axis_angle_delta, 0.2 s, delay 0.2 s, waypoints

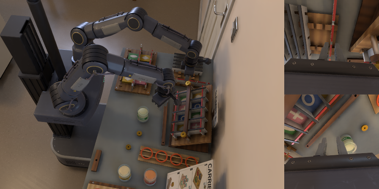R 522 -150 131, 0 0 -100, -64 -76 0, 26. L 648 86 75, 0 1 -100, -6 -100 -1, 16. Base. Camera 482 -830 1245, -5 55 -83, 99 11 1

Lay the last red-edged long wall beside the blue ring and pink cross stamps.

right position: 0.0 0.1 0.0
left position: 0.0 0.0 -3.6; rotation: -0.97 -0.03 -0.23 0.2
base: 0.0 0.1 0.0
